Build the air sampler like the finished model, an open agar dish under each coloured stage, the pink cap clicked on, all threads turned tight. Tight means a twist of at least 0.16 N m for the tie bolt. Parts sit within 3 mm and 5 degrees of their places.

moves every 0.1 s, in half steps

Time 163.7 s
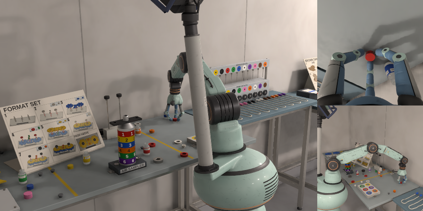C516 R523663773500600500424500565032t500476646i521512646m479512646e539568695

R506464487
R514456471500498500500
R522458455
R529462436500498500500
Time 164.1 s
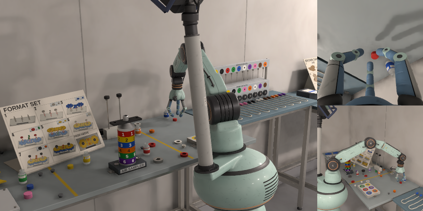C516 R526654766500600500423500564036t500474646i522513646m477513646e540556690

R536468422500498500500
R539470414
R538472416498498499500
R536474422
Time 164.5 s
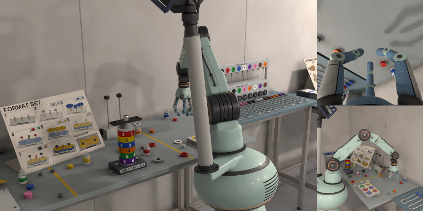C516 R535648747500600501422499563036t500474646i522513646m477513646e543538677

R532476431498498499500
R525482447
R517488466498498499500
R507494483
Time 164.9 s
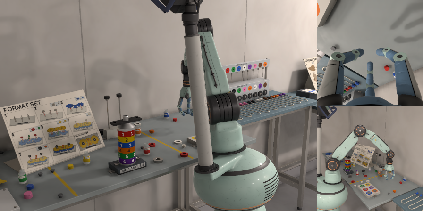C516 R539644737500600500421500562036t500474646i522513646m477513646e546529668

hold
hold
hold
hold
B500503500
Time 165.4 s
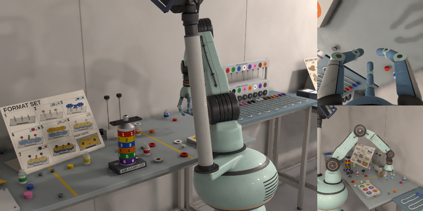C516 R539644737500600500421500562036t500474646i522513646m477513646e546529668

B499509500
B499516501
B498522501
B498528501
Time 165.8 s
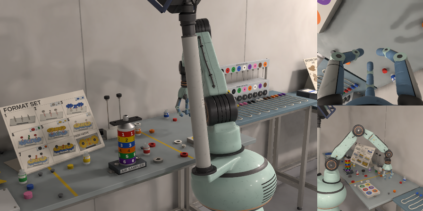C516 R536644732500600500421500562036t500474646i522513646m477513646e542529663

B497531502
B497533502
B497534502
B497534502
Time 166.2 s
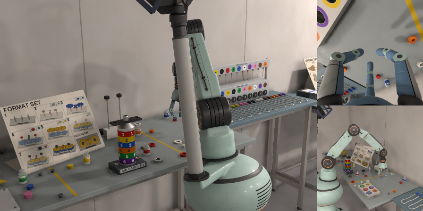C516 R526644720500600500421500561036t500474646i522513646m477513646e533529651

B498532502
B498529501
B498524501
B498519501
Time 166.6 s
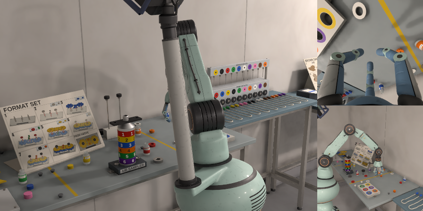C516 R518644709500600500421500561036t500474646i522513646m477513646e526529641

B499513501
B500507500
hold
hold
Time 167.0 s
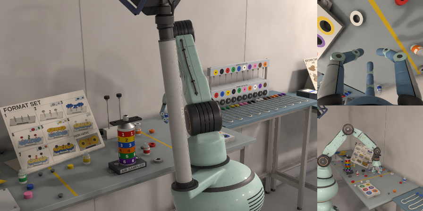C516 R516644706500600500421500561036t500474646i522513646m477513646e523529638

hold
hold
hold
R508504477
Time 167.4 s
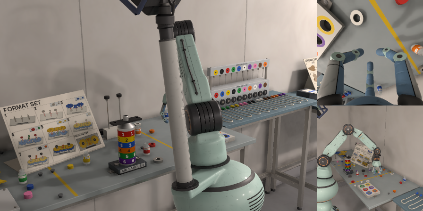C516 R516644707500600500421500561036t500474646i522513646m477513646e523529638

R517508451500498500500
R526512424
R531516407500498500500
R534518399500498500500
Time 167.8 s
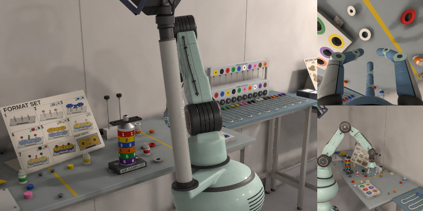C516 R521647691500600500420500560036t500474646i522513646m477513646e525523630

R534520399500498500500
R529530412498496499500
R524538428
R516538457
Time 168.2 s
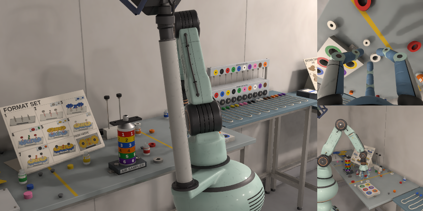C516 R527653672500600500418500558036t500474646i522513646m477513646e527519623

R508532477500498500500
R504522491
R502512496
hold
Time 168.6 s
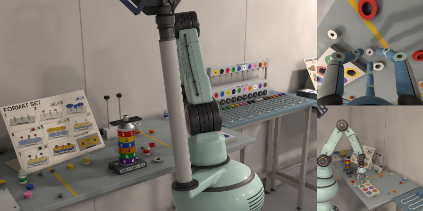C516 R529658669500600500418500557036t500474646i522513646m477513646e527520626

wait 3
R500500500
hold
hold
R501510498
R502520496t500505500i495497500m505497500
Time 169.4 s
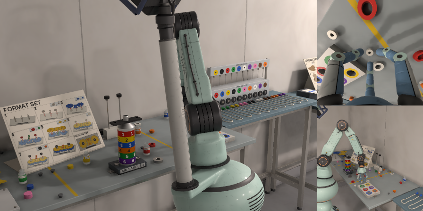C516 R529659669500600500418500557036t500474646i522513646m477513646e527521626

R501522498t500511500i490494500m510494500
R500518500t500511500i490494500m510494500
R500510500t500501500i497499499m502499499
Rt500504498i494497497m506497497
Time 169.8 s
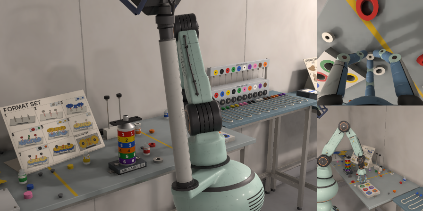C516 R529663669500600500418500557018t500483646i514508647m485508647e526523629

Rt500506497i492495495m508496495
Rt500506498m508496497
hold
hold
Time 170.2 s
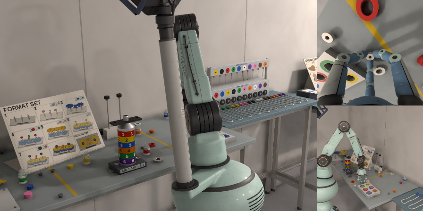C516 R529663668500600500418500557015t500484646i514507646m487507646e526523630

Ri492496497
hold
hold
R500476500
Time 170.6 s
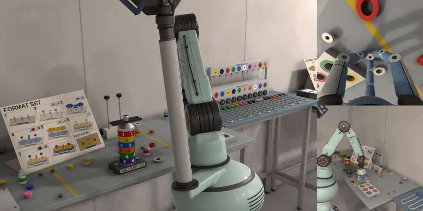C516 R529663668500600500418500557015t500484646i514507646m487507646e526523630

R498452499
R490430493500496500500
R480420485500490500500
R464420472500486500500
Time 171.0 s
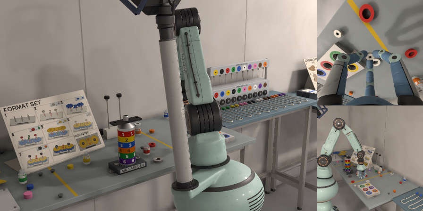C516 R526649667500600500416500554015t500484646i514507646m487507646e527516616

R446428457498484499500
R438432452498482499500
R434434450498482499500
R433434449499482502500
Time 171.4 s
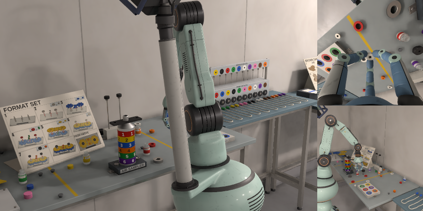C516 R514634657501600500410501543015t500484646i514507646m487507646e528510597

R433434449499482502500
R433434447497484501500
R433434447497484501500
R433434449497482501500
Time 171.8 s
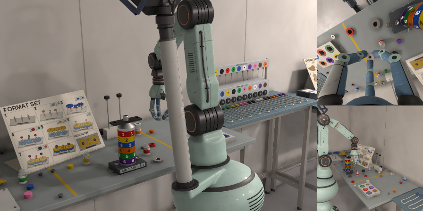C516 R500619646501600501405501531015t500484646i514507646m487507646e534508582

R433438449499482502500
R430444446497482501500
R426448444497482501500
R421458440497482501500
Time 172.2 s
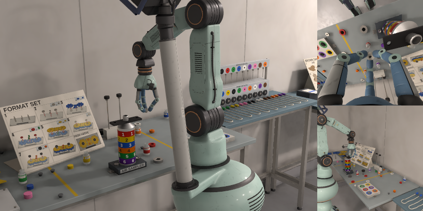C516 R485606634501600501402501518015t500484646i514508646m487507646e541508579

R420468437497482501500
R417480436497482501500
R417490436499484502500
R419506439497484501500
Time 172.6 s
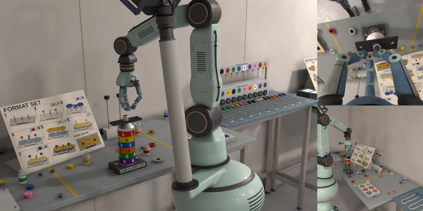C516 R468601621501600501400501506015t500484646i514508646m487507646e540508584

R426516444497482501500
R447522460497484501500i491496495m507499497
R469522476498486504500
R483514488498490504500
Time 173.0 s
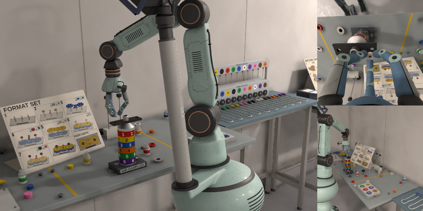C516 R456605612501600500400501494015t500485646i513508646m487507646e532508588

R492506494499494502500
R496504498
hold
Ri492495496
